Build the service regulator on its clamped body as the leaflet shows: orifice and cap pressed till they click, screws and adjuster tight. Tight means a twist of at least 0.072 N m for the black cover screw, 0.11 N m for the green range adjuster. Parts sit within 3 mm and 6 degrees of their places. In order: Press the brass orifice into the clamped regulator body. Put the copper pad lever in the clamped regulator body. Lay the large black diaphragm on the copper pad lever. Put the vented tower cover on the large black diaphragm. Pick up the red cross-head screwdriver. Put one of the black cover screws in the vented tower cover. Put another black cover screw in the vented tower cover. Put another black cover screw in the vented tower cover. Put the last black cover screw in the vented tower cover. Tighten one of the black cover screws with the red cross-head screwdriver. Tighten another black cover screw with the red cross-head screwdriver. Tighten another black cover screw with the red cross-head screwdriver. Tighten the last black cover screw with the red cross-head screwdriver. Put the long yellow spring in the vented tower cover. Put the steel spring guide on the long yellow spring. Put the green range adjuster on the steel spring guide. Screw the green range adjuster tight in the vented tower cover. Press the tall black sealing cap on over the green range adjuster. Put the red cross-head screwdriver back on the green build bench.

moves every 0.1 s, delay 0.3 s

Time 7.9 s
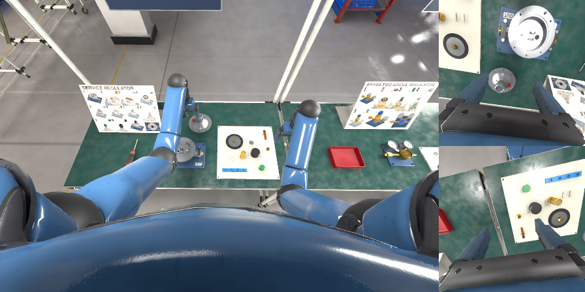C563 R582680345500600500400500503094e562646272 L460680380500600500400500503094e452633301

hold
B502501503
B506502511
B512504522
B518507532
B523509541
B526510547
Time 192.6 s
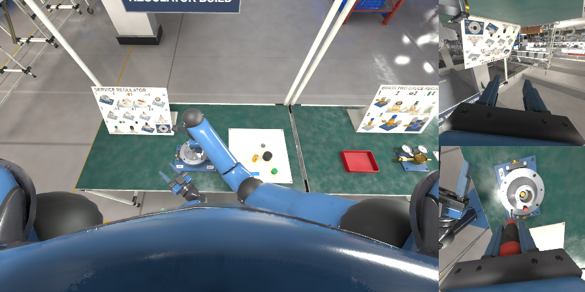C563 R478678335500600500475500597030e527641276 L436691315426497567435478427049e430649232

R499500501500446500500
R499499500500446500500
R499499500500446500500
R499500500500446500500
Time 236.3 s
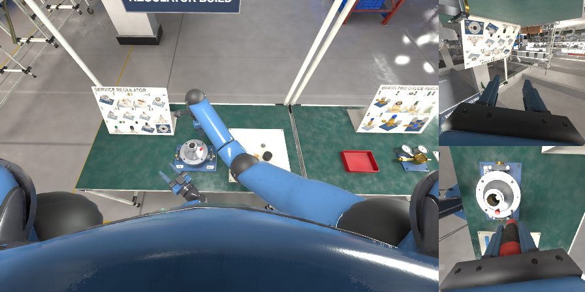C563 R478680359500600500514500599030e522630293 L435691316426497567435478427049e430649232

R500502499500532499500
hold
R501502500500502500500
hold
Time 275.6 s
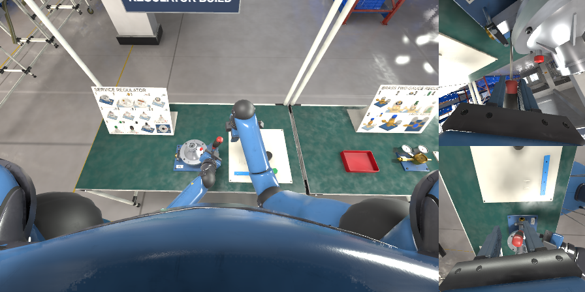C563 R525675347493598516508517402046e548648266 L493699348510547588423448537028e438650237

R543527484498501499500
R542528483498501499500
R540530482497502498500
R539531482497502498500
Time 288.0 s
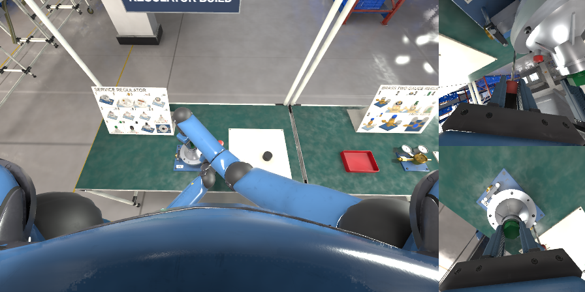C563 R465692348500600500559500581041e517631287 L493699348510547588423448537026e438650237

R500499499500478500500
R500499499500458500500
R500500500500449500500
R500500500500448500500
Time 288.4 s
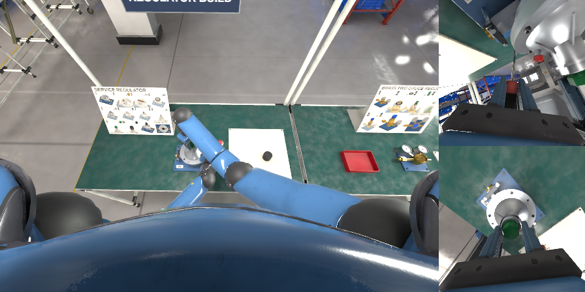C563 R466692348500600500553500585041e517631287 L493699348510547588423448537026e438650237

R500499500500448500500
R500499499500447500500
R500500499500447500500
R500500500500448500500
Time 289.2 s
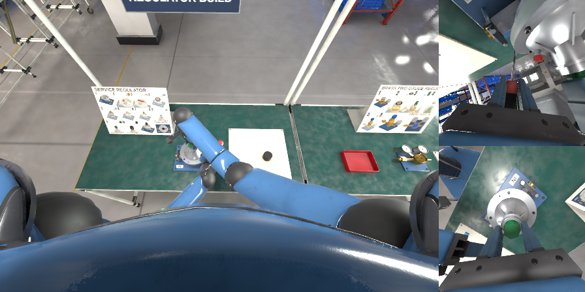C563 R466692348500600500415500552041e517631287 L493699348510547588423448537026e438650237

R500499500500447500500
R500499499500448500500
R500499500500448500500
R500500500500447500500
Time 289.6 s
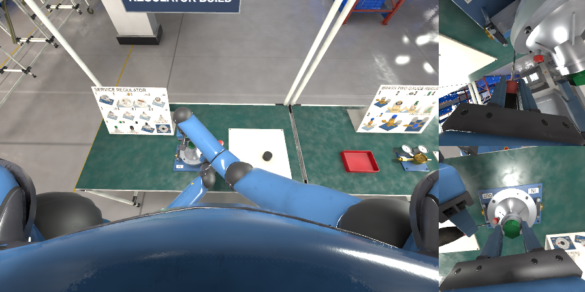C563 R466692348500600500403500475041e517631287 L493699348510547588423448537026e438650237

R500500500501447500500
R500499499501448500500
R500499499500448500500
R500500500500448500500
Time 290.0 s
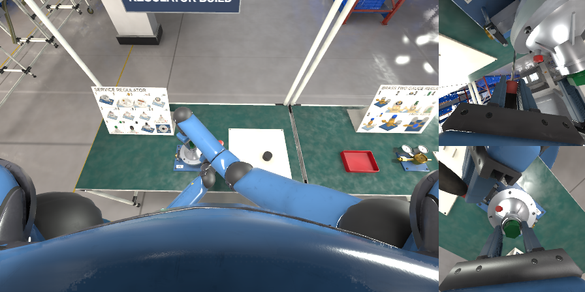C563 R466692348500600500451500413041e517632287 L493699348510547588423448537026e438650237

R500500500500448500500
R500499500500447500500
R500499500500448500500
R500499500500448500500
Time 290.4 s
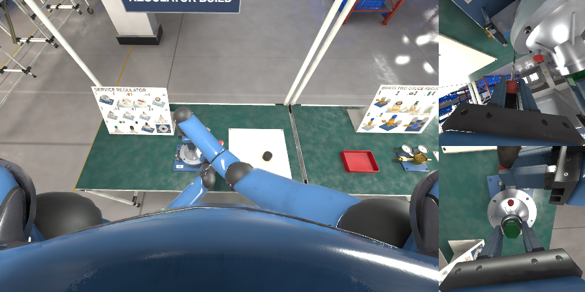C563 R466692348500600500529500404041e518632287 L493699348510547588423448537026e438650237

R500499500501448500500
R500500499501451500500
R500500499500470500500
R500500500500490500500
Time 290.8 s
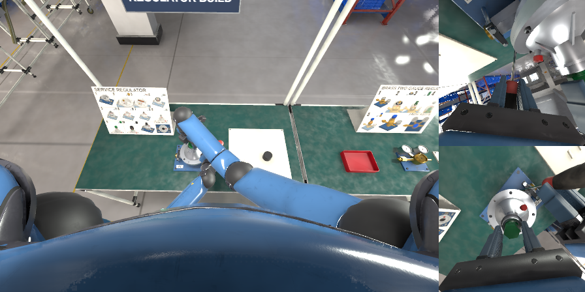C563 R466691348500600500589500455041e517631287 L493699348510547588423448537026e438650237

hold
hold
R500499499500500500484
hold
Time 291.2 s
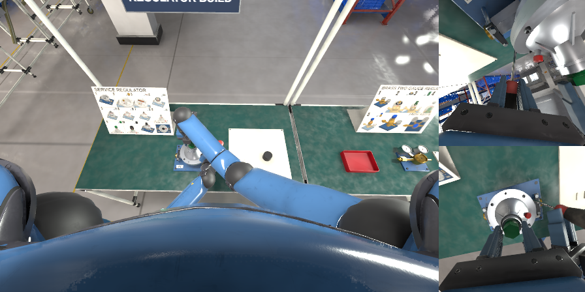C563 R466691348500600500600500490041e517631287 L493699348510547588423448537026e438650237

R500500500
hold
hold
hold
R501499500500504500500
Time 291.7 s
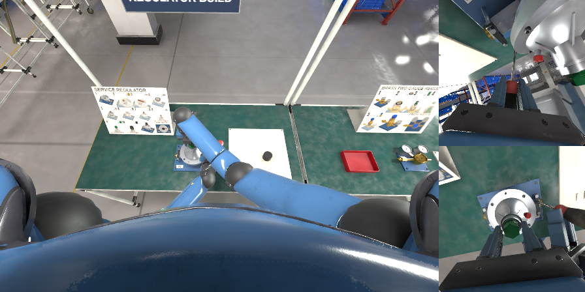C563 R466691348500600500600500490031e517631287 L493699348510547588423448537026e438650237

R501499500500523500500
R500499500500542500495
R500499500500551500500
R500499500500552500500
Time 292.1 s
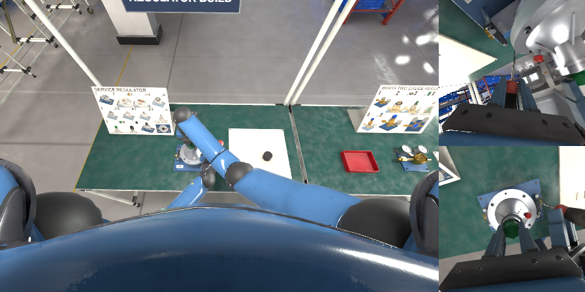C563 R466691348500600500599500483030e518632287 L493699348510547588423448537026e438650237

R500499500500552500500
R500499500500553500500
R500499500500553500500
R500499500500552500500
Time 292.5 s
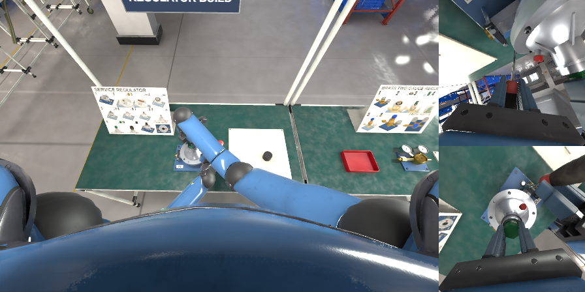C563 R466691348500600500551500414029e517632286 L493699348510547588423448537026e438650237

R500499500500552500500
R500499500500553500500
R500499500500553500500
R500499500500552500500
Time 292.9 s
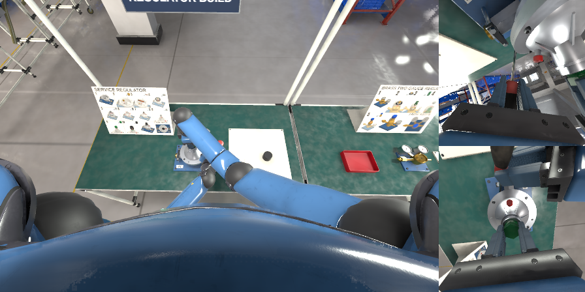C563 R466692347500600500483500401029e517632286 L493699348510547588423448537026e438650237

R500499501500552500500
R500499501500553501500
R500499501500553501500
R500499501500552500500
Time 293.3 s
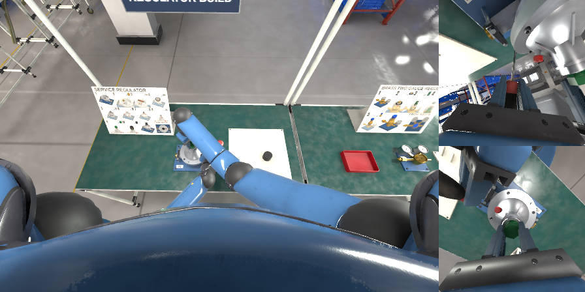C563 R466692347500600500412500453029e517631287 L493699348510547588423448537026e438650237

R500499501500552500500
R501499501500553500500
R501499501500553500500
R501499501500553500500
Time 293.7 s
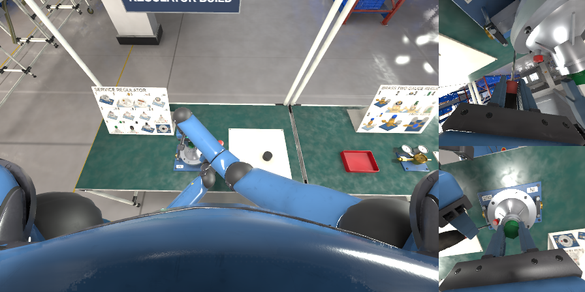C563 R465692347500600500402500521029e517631287 L493699348510547588423448537026e438650237

R501499501500552500500
R501499501500552500500
R501499501500553500500
R501499500500553500500
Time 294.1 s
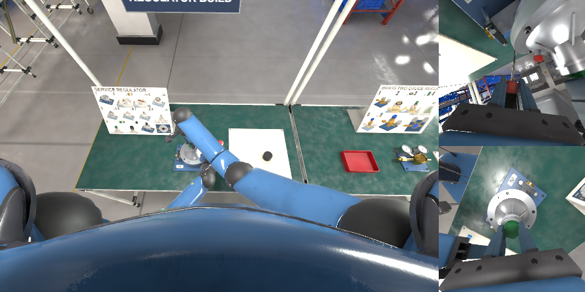C563 R465692347500600500456500590029e517631287 L493699348510547588423448537026e438650237

R501499500500552500500
R501499500500548500500
R501499500500530500500
R501499500500511500500
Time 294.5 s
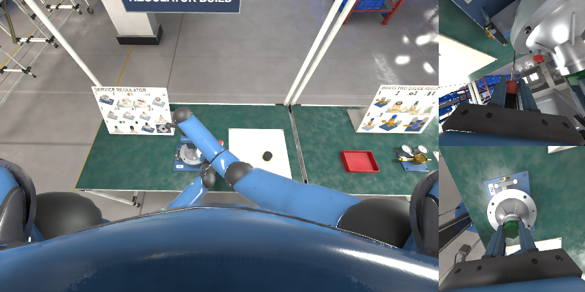C563 R465692347500600500525500597029e518631287 L493699348510547588423448537026e438650237

hold
hold
R501499500500499500514
R501499500500499500512
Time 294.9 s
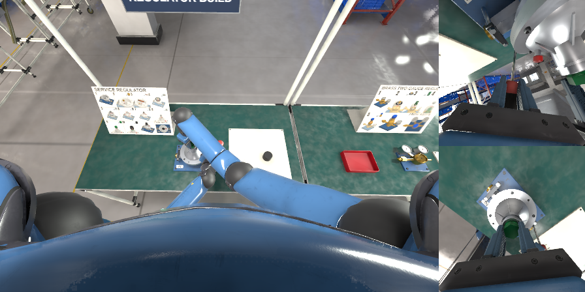C563 R465692348500600500559500581029e518631287 L493699348510547588423448537026e438650237

hold
hold
R500500499500496500500
R500500499500478500500
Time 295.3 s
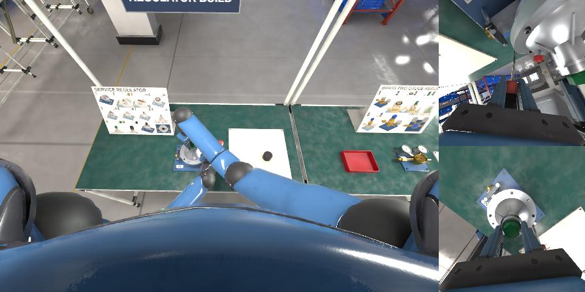C563 R466692348500600500559500581043e517631287 L493699348510547588423448537026e438650237

R500500499500458500500
R500500500500449500500
R500500500500448500500
R500499500500448500500
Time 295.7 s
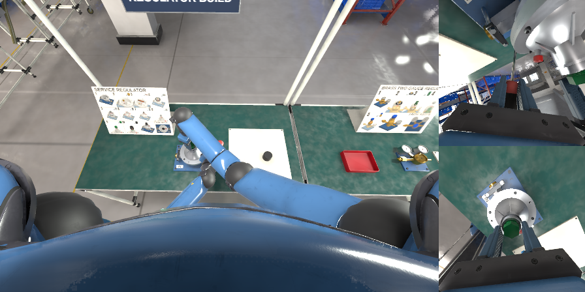C563 R466692348500600500529500596041e518632287 L493699348510547588423448537026e438650237

R500499499500448500500
R500500499501447500500
R500500500500447500500
R500500500500448500500
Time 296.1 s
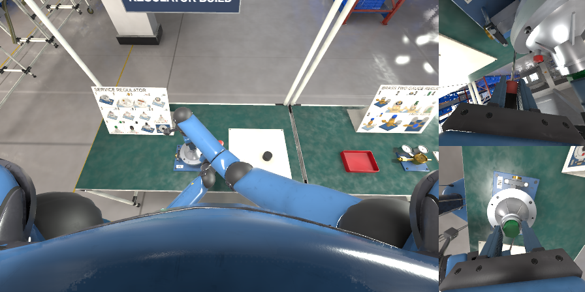C563 R466692348500600500451500587041e517631287 L493699348510547588423448537026e438650237

R500499500500448500500
R500500499500448500500
R500500500500448500500
R500500500500447500500
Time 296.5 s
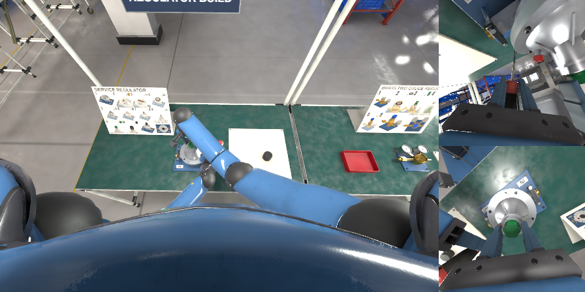C563 R466692347500600500403500525041e518632286 L493699348510547588423448537026e438650237

R500499500500447500500
R500499500500448500500
R500499500500448500500
R500500499500448500500
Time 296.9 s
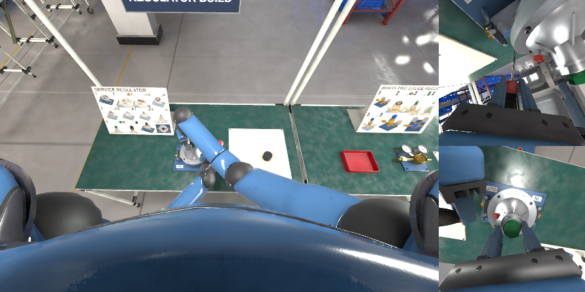C563 R466692348500600500421500439041e517632287 L493699348510547588423448537026e438650237

R500500499501448500500
R500500500501447500500
R500500500500448500500
R500499500500448500500
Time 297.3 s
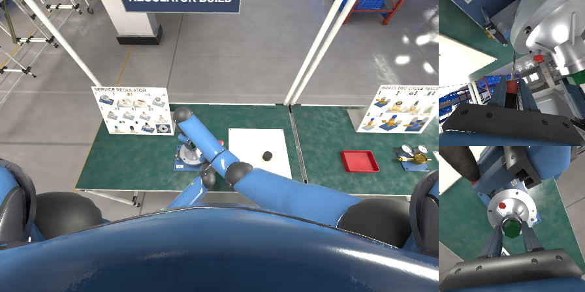C563 R466692347500600500479500402041e518632286 L493699348510547588423448537026e438650237

R500499500500448500500
R500500500500447500500
R500500500500447500500
R500500499500448500500
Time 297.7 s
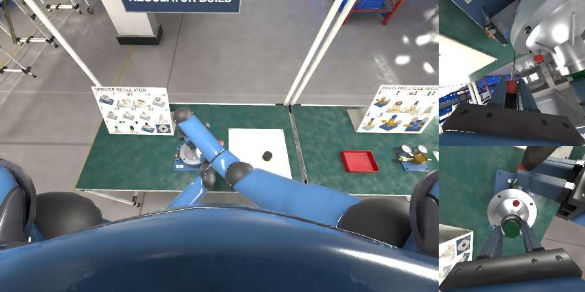C563 R466692348500600500556500417041e517631287 L493699348510547588423448537026e438650237

R500499499501452500500
R500499500501470500500
R500500500500490500500
hold
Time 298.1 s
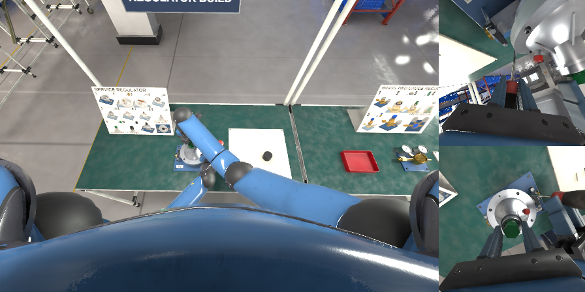C563 R466692347500600500598500481041e517632286 L493699348510547588423448537026e438650237

R500500500500500500500
hold
R500499500500500500484
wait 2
R500500499
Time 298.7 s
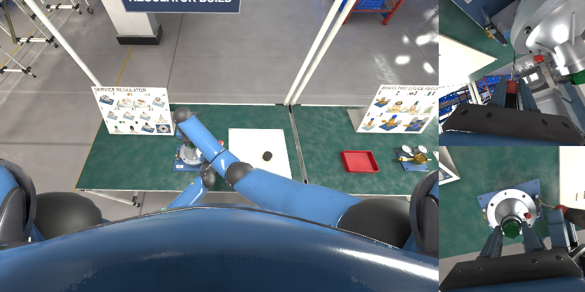C563 R466692348500600500600500490041e517631287 L493699348510547588423448537026e438650237

hold
hold
R501500499500504500495
R500500499500523500500
R500500499500542500500
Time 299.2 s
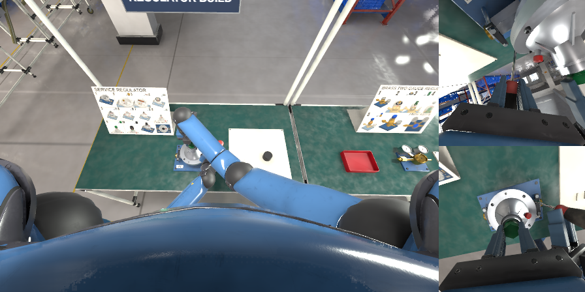C563 R465692348500600500600500490029e517631287 L493699348510547588423448537026e438650237

R500500499500550500500
R500500499500552500500
R500500499500553500500
R500500500500553500500
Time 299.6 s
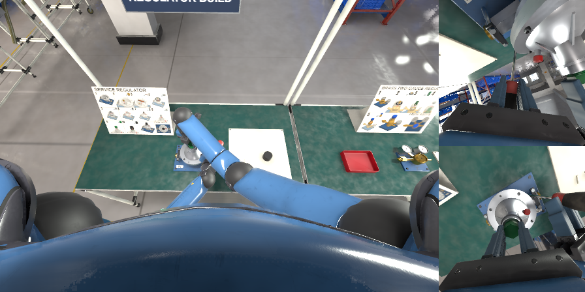C563 R465692347500600500580500441029e517631286 L493699348510547588423448537026e438650237

R500500500500552500500
R500500500500552500500
R500500500500552500500
R500500500500553500500
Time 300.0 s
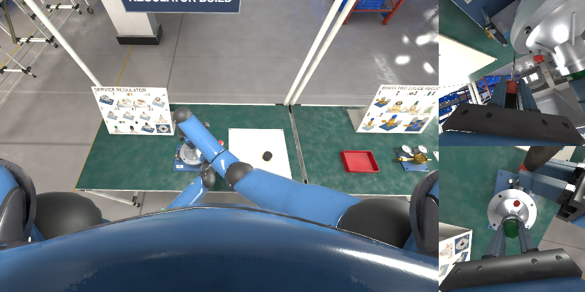C563 R466692347500600500522500403029e517631287 L493699348510547588423448537026e438650237

R500500500500553500500
R500500500500552500500
R500500500500552500500
R500500500500553500500
